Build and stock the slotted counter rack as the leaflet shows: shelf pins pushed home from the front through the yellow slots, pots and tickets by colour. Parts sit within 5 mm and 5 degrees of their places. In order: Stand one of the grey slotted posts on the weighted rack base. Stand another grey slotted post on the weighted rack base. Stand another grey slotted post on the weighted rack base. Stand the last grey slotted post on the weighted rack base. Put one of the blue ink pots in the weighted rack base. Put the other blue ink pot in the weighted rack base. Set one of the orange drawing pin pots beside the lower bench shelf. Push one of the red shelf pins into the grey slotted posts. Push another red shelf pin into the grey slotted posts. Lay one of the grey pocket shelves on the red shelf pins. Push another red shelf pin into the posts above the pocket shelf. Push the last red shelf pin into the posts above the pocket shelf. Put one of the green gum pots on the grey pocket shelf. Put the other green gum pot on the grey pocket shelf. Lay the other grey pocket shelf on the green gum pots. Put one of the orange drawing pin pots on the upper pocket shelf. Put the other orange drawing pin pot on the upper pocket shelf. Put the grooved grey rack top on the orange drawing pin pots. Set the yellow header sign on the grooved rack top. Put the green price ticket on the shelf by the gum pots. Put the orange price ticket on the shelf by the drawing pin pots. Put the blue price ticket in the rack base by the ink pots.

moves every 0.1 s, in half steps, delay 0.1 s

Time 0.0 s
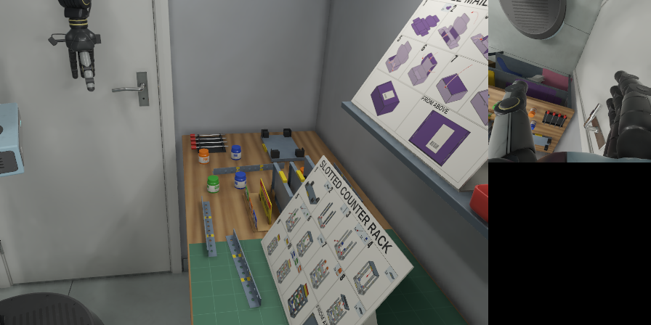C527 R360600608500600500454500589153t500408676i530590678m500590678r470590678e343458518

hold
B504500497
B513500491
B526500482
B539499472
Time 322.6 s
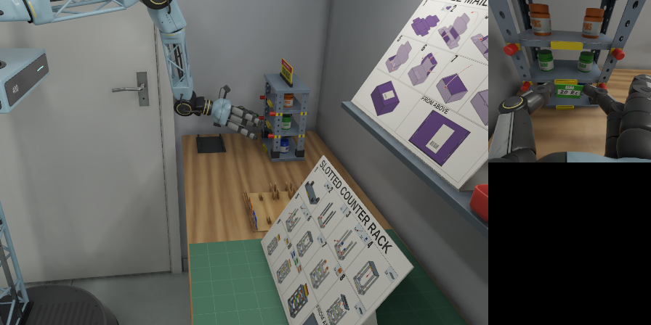C527 R513641627596526511511499401049t500463676i530617664m500534678r470617664e432518571

hold
R500500500
hold
R502498499
R507496500502500499500
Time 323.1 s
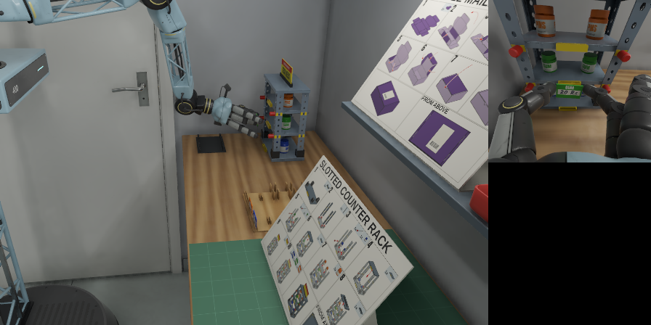C527 R513640629596526511512500401049t500463676i530617664m500534678r470617664e431518572

R517494500
R529490500503498498500
R536486500505498497500
R539488500
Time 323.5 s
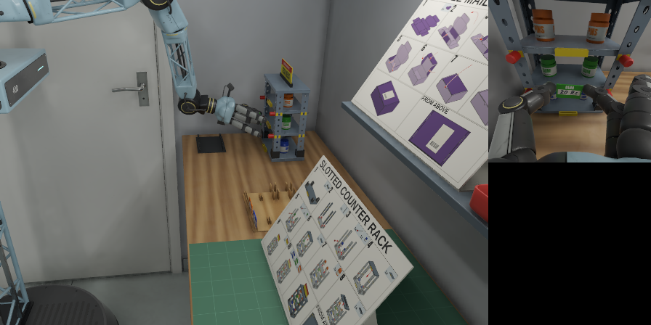C527 R518638629596524512512502401049t500463676i530617664m500534678r470617664e432519570

R536494503502498499500
R527500504
R518504502
R508508502
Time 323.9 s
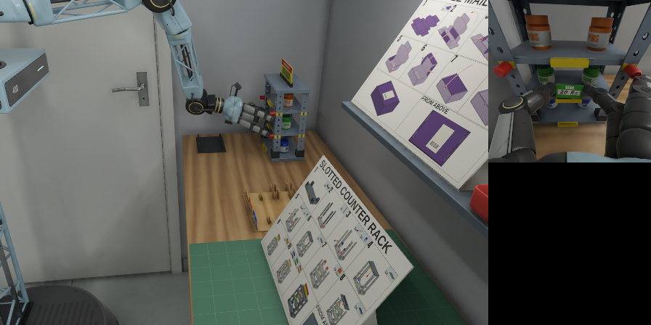C527 R524638629596523513513502401049t500463676i530617663m500534678r470617664e434520569

R504508499
R501506497
R499504496
R499502498497500499500
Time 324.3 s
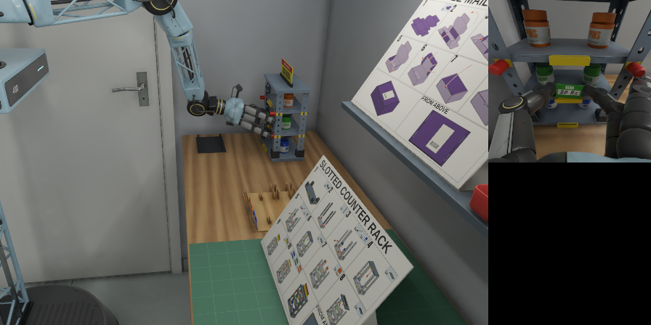C527 R524640629596523513513502401049t500463676i530617664m500534678r470617664e434522569

R500502500493500500500
R499502503490500500500
R498504501489500498500
R499506503492500498500
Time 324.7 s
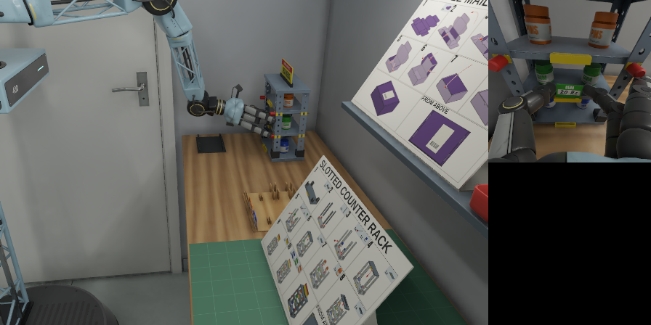C527 R524640629597523512513496401049t500463676i530617664m500534678r470617664e433522570

R499506503494500499500
hold
R500502500
hold
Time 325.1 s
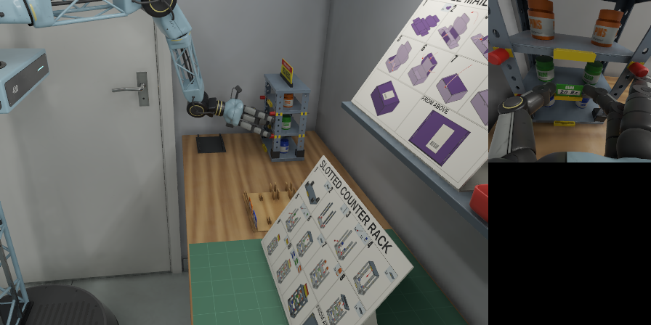C527 R524641630597523511513494401049t500463676i530617663m500534678r470617664e433524571

hold
hold
Ri500503497r500504497
Ri500501499m500499500r500501499
Rt500499500i500501500m500501500r500499500
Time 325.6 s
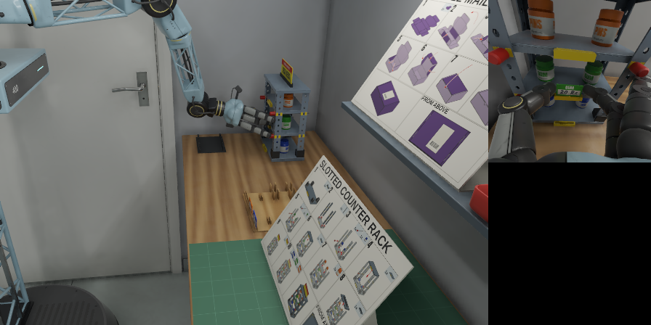C527 R524641630597523511513494401049t500463676i530617664m500534678r470617664e432524571

Rr500499501
Rt500498500i500501499m500502500r500497503
Rt500498500i500500501m500502500
Rt500498500i500503498m500502500r500503498
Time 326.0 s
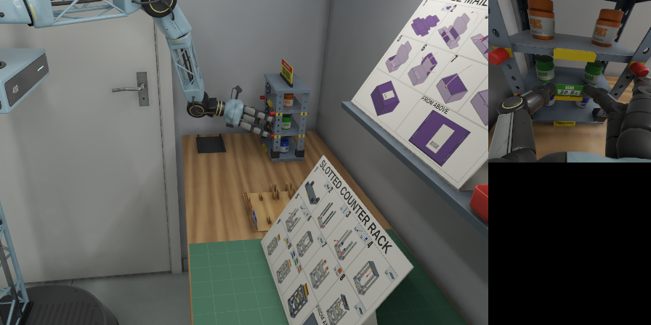C527 R524641630597523511513494401051t500462676i530617664m500536678r470617664e432524571

Ri500505496m500502500r500507494
Ri500506495r500508493
Rr500506495
Ri500503497
